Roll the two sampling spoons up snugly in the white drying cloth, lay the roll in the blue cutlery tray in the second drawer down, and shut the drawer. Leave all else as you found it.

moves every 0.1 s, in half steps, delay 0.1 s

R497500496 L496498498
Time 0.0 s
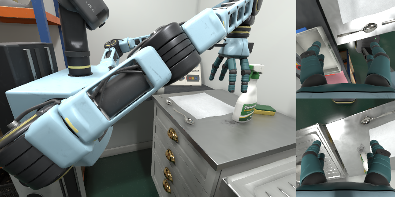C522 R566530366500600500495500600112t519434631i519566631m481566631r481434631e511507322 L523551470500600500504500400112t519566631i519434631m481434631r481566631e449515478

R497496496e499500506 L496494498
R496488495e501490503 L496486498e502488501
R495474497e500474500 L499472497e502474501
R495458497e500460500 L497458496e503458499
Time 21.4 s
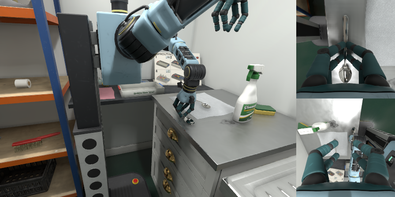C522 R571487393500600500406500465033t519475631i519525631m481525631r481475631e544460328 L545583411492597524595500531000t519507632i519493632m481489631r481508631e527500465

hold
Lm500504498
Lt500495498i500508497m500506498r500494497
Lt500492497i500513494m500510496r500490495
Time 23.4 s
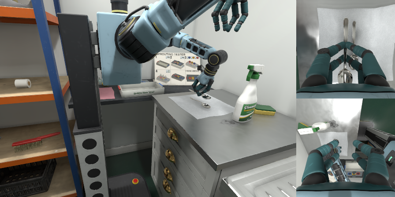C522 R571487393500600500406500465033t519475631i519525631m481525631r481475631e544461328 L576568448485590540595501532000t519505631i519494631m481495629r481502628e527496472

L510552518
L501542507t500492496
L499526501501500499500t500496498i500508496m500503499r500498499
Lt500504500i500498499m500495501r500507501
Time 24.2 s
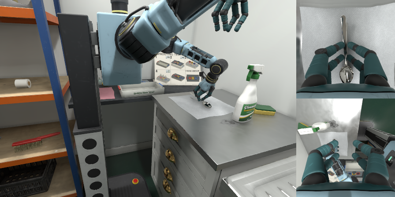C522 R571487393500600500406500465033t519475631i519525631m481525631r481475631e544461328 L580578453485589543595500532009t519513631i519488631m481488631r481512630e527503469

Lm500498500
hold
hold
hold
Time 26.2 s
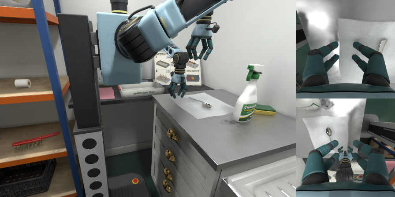C522 R559519424500600499406499465033t519475631i519525631m481525631r481475631e552463348 L547578459500600500594500535033t519525631i519475631m481475631r481525631e506493516

R494648500e528550514
R496648499e528552517
R497648497
R497648497
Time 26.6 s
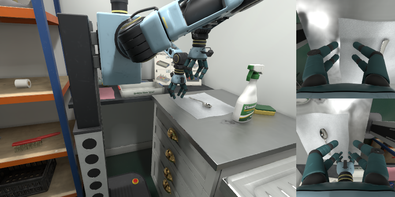C522 R558542425500600499406499465033t519475631i519525631m481525631r481475631e557470351 L546578458500600500594500535033t519525631i519475631m481475631r481525631e506493516

R496648496
R496644496
R497624497
R497600497
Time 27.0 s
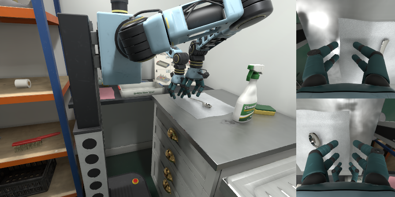C522 R558565425499600499406499465033t519475631i519525631m481525631r481475631e561479356 L547578458500600500594500535033t519525631i519475631m481475631r481525631e506493516

R497564497
hold
hold
hold
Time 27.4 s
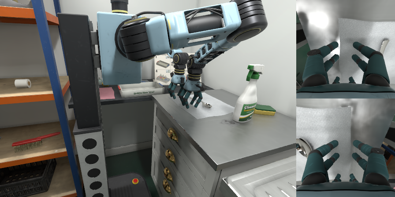C522 R558578425500600500406499465033t519475631i519525631m481525631r481475631e562486358 L547578458500600500594500535033t519525631i519475631m481475631r481525631e506493516

hold
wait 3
L500500497
R501500499
hold
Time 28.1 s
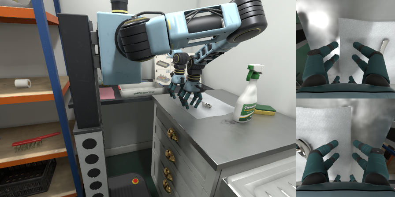C522 R558578425500600500406500465033t519475631i519525631m481525631r481475631e562486358 L547578458500600500594500535033t519525631i519475631m481475631r481525631e506493516

hold
R499498499
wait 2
R504512501 L509512503
R511526503 L517524505
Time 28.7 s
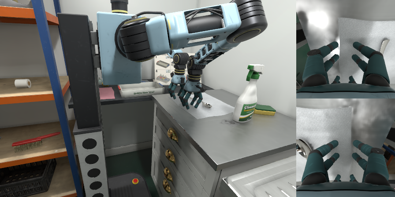C522 R558578425500600500406500465033t519475631i519525631m481525631r481475631e562486358 L547578458500600500594500535033t519525631i519475631m481475631r481525631e507493516

R511534503 L517534505
R509534503 L510532504
L503524503
hold
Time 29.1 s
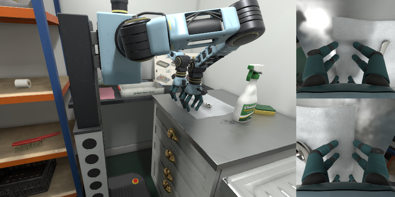C522 R560583425499600500406499465033t519475631i519525631m481525631r481475631e563489360 L549583459499600500594501535033t519525631i519475631m481475631r481525631e508496515

R496504499
Rt500505500i500495500m500495500r500505500 L499502499t500496500i500505500m500505500r500495500
hold
Rt500505500 Lt500496500
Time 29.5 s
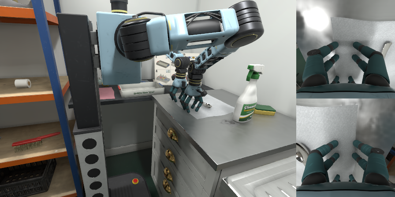C522 R560584426500600500406500465032t519476631i519524631m481524631r481476631e563489360 L549584459500600500594500535032t519524631i519476631m481476631r481524631e508496515

Rt500505500i500495500m500495500r500505500 Lt500496500i500505500m500504500r500495500
Rt500505500i500495500m500496500r500505500 Lt500496500i500504500m500504500r500496500
Rt500505500i500495500m500496500 Lt500496500i500504500m500504500r500496500
Rt500505500i500495500m500496500r500505500 Lt500496500i500504500m500504500r500496500
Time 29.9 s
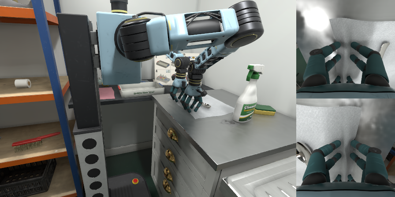C522 R560584426500600500406500465019t519483631i519518631m481518631r481482631e563489360 L549584459500600500594500535021t519519631i519482631m481481631r481519631e508496515

Rt500505500i500495500m500496500r500504500 Lt500496500i500504500m500504500r500496500
R499502499t500505500i500495500m500496500r500504500 Lt500496500i500504500m500504500r500496500
Rt500504500i500495500m500496500r500504500 Lt500496500i500504500m500504500r500496500
Rt500504500i500495500m500496500r500504500 Lt500496500i500504500m500504500r500496500
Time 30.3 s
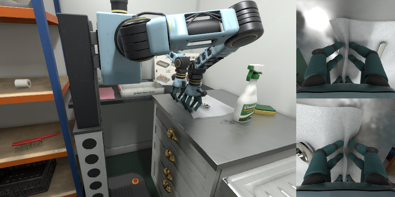C522 R560584426500600500406500465008t519489631i519513631m481514631r481487631e563489360 L549584459500600500594500535012t519514631i519486631m481485631r481514631e508496515

Rt500504500i500495500r500504500 Lt500496501m500504501r500496501
Rt500504501i500495500m500502501r500504501 Lt500496501i500498501m500498501r500501501
Rt500504500i500494499r500504500 Lt500496500
Ri500493499r500504500 Lt500495500r500503500
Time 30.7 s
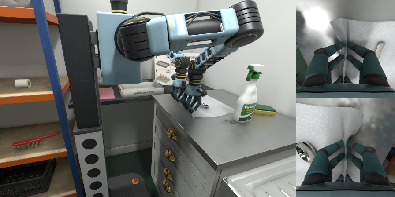C522 R560584426500600500406500465001t519492631i519510632m481511631r481491631e563489360 L549584459500600500594500535004t519509631i519489631m481489631r481510631e508496515

Rt500500499i500497499r500505500 Lt500495500
Rr500505500 Lt500495500
Rr500505500 Lt500495500
Rt500503499i500494498m500497499r500503499 Lt500496497i500508497m500508497r500492497
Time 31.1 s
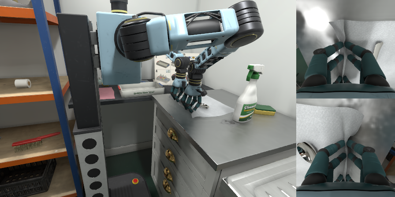C522 R560584426500600500406500465001t519492631i519509632m481513631r481495631e563489360 L549584459500600500594500535001t519504631i519487631m481487631r481512631e508496515

Rt500508497i500487494m500489496r500509495 Lt500491495i500516494m500515494r500484494
Rt500512495i500480490m500482492r500515491 Lt500488493i500522490m500521491r500479491
Rt500514493i500478488m500480490r500518489 Lm500516492r500484492
hold
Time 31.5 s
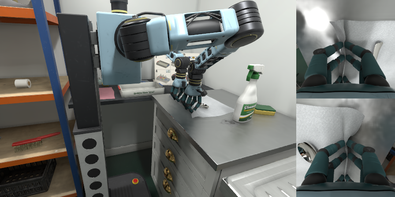C522 R560584426500600500406500465000t519493631i519509632m481512631r481497631e563489360 L549584459500600500594500535000t518504631i519488631m481491630r481507630e508496515

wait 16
R491490497e497486503 L490490499
R480480495e497480494 L480478497
R463476492e496476496 L465474493
R446478489 L446476489
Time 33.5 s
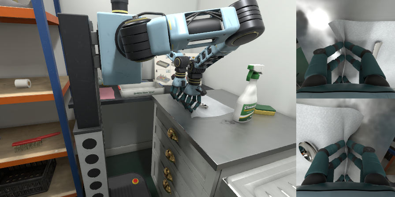C522 R559582425500600500406500465000t519493631i519509632m481512631r481497631e563488360 L548582459500600500594500535000t518504631i519488631m481491630r481507630e508496515

R433484485 L432486487
R428490485 L425492485
R428494485 L426496487500500500500e482494516
R432498487 L432498487e486492511
